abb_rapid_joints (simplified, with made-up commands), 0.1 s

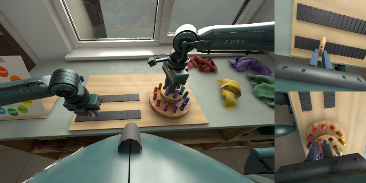R joints 108 43 -106 114 -79 81 -28, 404 -153 137, 0 1 -100, 99 12 0, 21. L joints 75 54 -84 134 72 -89 78, 345 176 66, 13 -2 -99, -2 -100 1, 14. Torso joints 281. Base. Head -3 49. Camera 107 -4 467, 66 -3 -75, -5 -100 0
T_ROB_R: MoveAbsJ [108.1,42.7,-106.1,114.4,-78.9,81.1,-27.8], v10, fine, tool0;
T_ROB_R: g_MoveTo 21.4;
T_ROB_L: MoveAbsJ [75.1,54.4,-84.0,133.9,72.2,-89.1,77.6], v10, fine, tool0;
T_ROB_L: g_MoveTo 14.5;
Set_torso [281.5];
Set_base [0.0,0.0,0.0];
Set_head [-2.9,48.7];

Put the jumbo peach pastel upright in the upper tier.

T_ROB_R: MoveAbsJ [110.0,41.6,-103.9,111.6,-74.0,84.7,-28.2], v150, fine, tool0;
T_ROB_R: g_MoveTo 28.6;
T_ROB_L: MoveAbsJ [76.7,48.1,-83.7,136.7,64.5,-91.3,84.6], v300, fine, tool0;
T_ROB_L: g_MoveTo 9.1;
Set_base [0.0,0.1,0.0];
